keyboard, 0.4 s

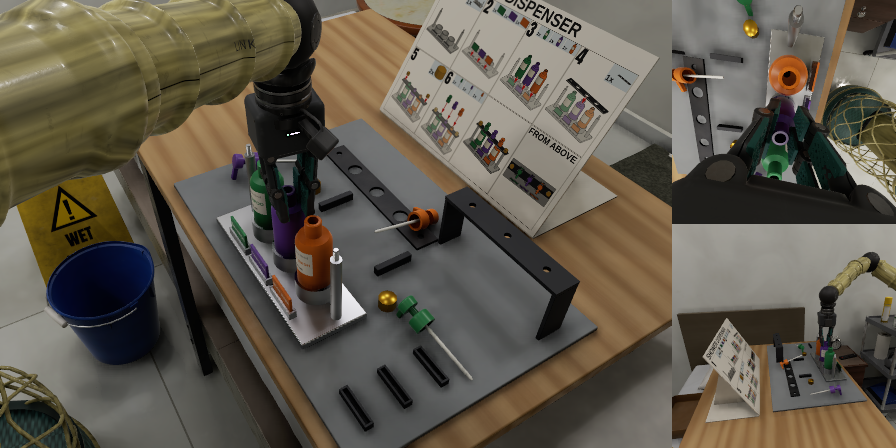R -59 504 581, 0 100 0, -93 0 -37, 21. Camera 653, 0 69 73, 100 0 0

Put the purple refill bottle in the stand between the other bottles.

> d3 w3 q16 x21
